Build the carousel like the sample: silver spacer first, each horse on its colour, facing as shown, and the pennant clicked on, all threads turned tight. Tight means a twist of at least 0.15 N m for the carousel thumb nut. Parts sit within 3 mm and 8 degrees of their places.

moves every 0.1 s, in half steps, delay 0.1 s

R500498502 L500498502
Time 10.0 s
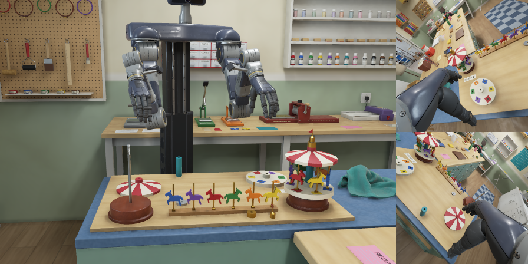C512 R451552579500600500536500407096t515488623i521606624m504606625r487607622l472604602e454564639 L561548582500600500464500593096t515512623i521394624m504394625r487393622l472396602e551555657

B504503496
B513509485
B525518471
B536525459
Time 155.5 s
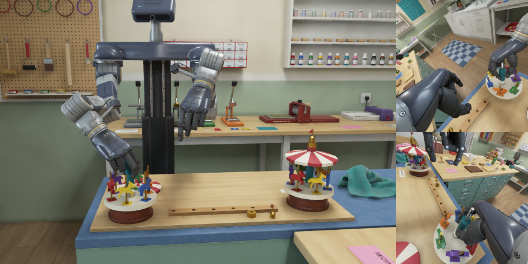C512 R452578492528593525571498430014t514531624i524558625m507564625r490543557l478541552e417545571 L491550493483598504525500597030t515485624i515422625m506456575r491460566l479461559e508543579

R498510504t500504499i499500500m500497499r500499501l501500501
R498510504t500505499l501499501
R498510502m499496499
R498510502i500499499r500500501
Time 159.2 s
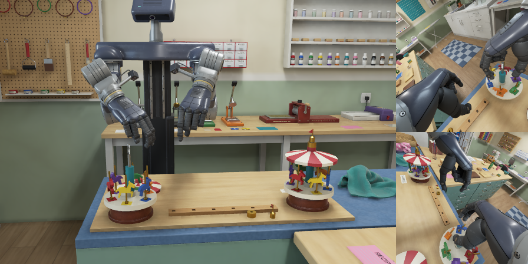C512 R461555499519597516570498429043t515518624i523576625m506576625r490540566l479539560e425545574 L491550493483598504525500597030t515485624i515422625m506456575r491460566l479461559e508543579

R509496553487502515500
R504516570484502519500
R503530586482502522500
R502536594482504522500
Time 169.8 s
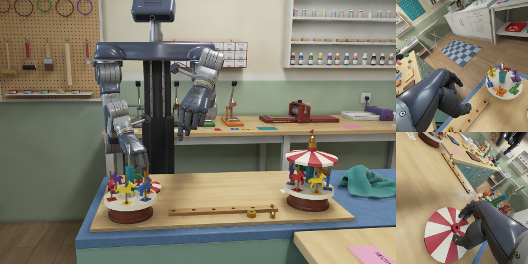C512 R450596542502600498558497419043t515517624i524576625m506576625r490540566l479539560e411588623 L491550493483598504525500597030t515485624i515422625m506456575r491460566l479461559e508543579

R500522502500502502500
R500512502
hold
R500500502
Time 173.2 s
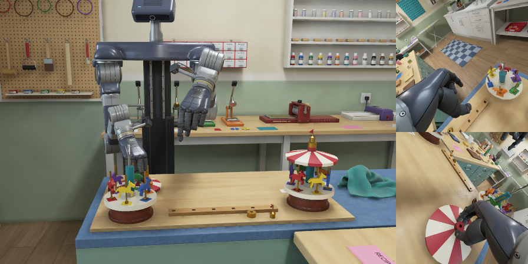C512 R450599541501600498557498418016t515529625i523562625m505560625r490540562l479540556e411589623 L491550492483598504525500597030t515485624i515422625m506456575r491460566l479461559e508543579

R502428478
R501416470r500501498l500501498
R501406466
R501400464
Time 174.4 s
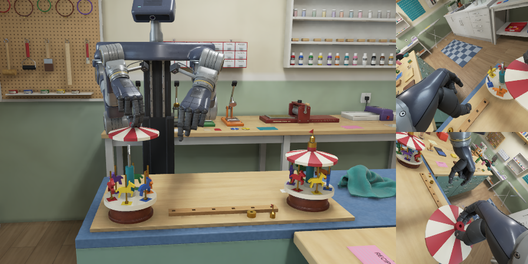C512 R451545514501600499557499418016t515529625i523562625m506560625r490542556l478542551e424555579 L491550493483598504525500597030t515485624i515422625m506456575r491460566l479461559e508543579

R499484416
R496498432
R496506450
R497516470
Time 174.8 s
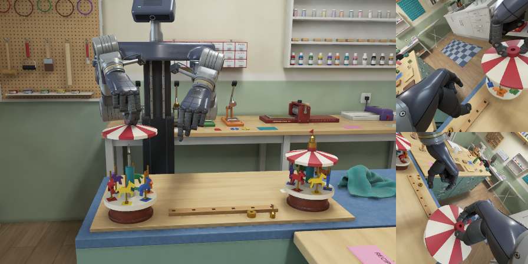C512 R452541496501600499558498418016t515529625i523562625m506560625r490542556l478542551e423542571 L491550492483598504525500597030t515485624i515422625m506456575r491460566l479461559e508543579

R499524488
R500518500
hold
hold
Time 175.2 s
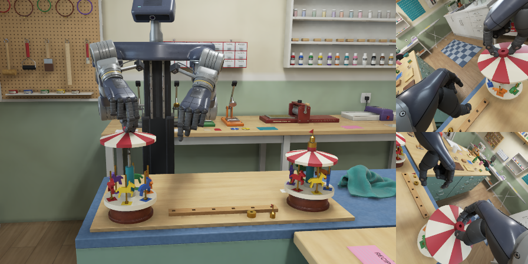C512 R451545491501600498557498418016t515529625i523562625m506560625r490542556l478542551e422542571 L491550493483598504525500597030t515485624i515422625m506456575r491460566l479461559e508543579

R500498502
hold
hold
R500500502
R500506502
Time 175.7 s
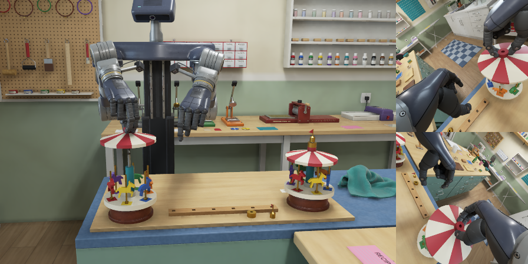C512 R451545491501600498557497418016t515529625i523562625m506560625r490542556l478542551e422542571 L491550493483598504525500597030t515485624i515422625m506456575r491460566l479461559e508543579

R500510504
R498510504
R498508502
R500508502
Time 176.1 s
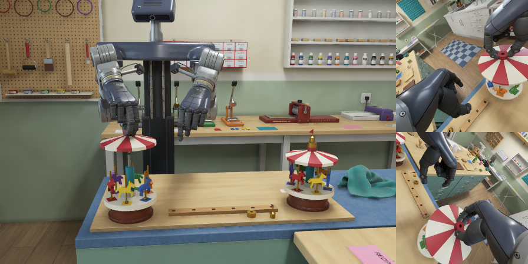C512 R452547491501600498557497418016t515529625i523562625m506560625r490542556l478542551e422544572 L491550493483598504525500597030t515485624i515422625m506456575r491460566l479461559e508543579

R500510504
R500510504
R498508504i498487495m500491496r500501500
R498508504
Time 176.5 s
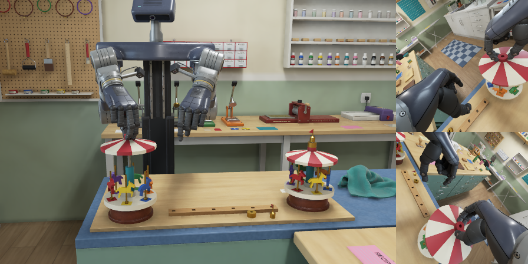C512 R452550491501600498557497418016t515529625i523562625m506560625r490542556l478542551e422545573 L491550493483598504525500597030t515485624i515422625m506456575r491460566l479461559e508543579

R500508502
R500510502
R500510504
R500508504
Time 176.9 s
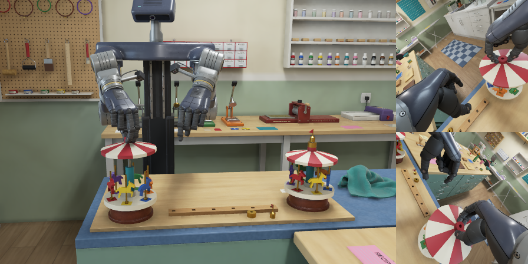C512 R451553491501600498557497418016t515529625i523561625m506560625r490543556l478542551e421547573 L491550493483598504525500597030t515485624i515422625m506456575r491460566l479461559e508543579

R500508502
R498510502
R498510504
R498508504
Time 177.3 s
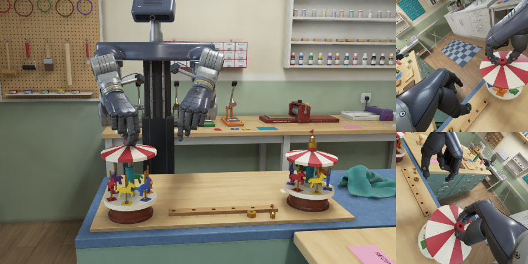C512 R451555491502600497557497418016t515529625i523561625m506560625r490543556l478542551e421548574 L491550493483598504525500597030t515485624i515422625m506456575r491460566l479461559e508543579

R500506502
hold
hold
hold
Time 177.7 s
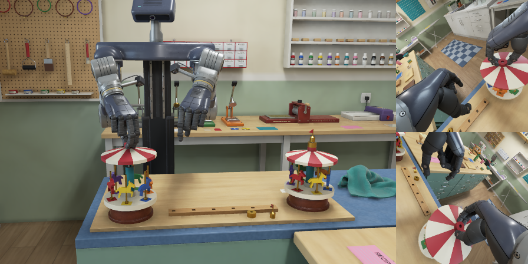C512 R451556491501600498557497418016t515529625i523561625m506560625r490543556l478542551e421549574 L491550492483598504525500597030t515485624i515422625m506456575r491460566l479461559e508543579

hold
R500512504498500502500
R500524504
R500526504
R500520502
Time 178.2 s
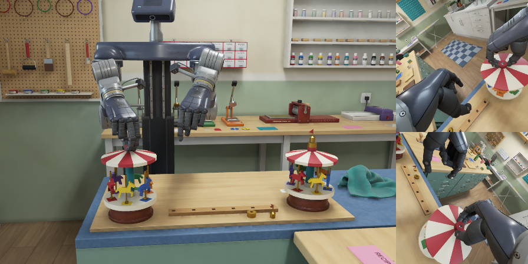C512 R452559491500600497557497418016t515529625i523561625m506560625r490543556l478542551e421551575 L491550493483598504525500597030t515485624i515422625m506456575r491460566l479461559e508543579

R500516502
R498512504t504524492
R498506504
R500500502500500502500
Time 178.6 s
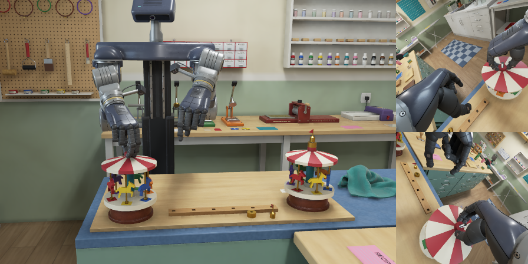C512 R452563491500600497557497418016t515529625i523561625m506560625r490543556l478542551e421553577 L491550493483598504525500597030t515485624i515422625m506456575r491460566l479461559e508543579

R500498502
hold
Rt502518495i499490497m499493498 L502500504t500496500i500504500
Rt501506498i500497499m500498499 L516508505498492500500t501487498i501512498m500500499r500499499
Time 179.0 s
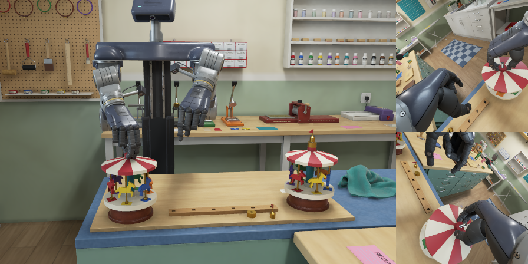C512 R452564491500600497558498418016t515529625i523561625m506560625r490543556l478542551e421553577 L491550493483598504525500597030t515485624i515422625m506456575r491460566l479461559e508543579

Rt500499500i500501500m500501500 L533516505498484502500t500497500i500502500r499500500
Rt500498500i499502500m500502500 L549526508498476504500t501486498i501513498m500500499r500500499
R500496502t500497500i499503500m500503500 L559532509496470504500t499504501i499496501m500500501r500500501l500500501
R500486504t500496500i500504500m500504500 L557532507496466502500m500500501
